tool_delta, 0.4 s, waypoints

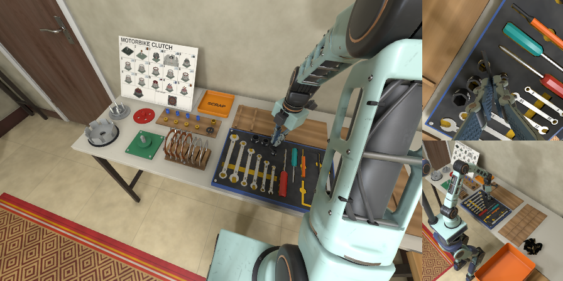R 261 588 448, 0 100 1, 54 1 -84, 5. Base. Camera 679, 0 80 61, 100 0 0

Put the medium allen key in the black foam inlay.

R476612499500499446495 B500500500
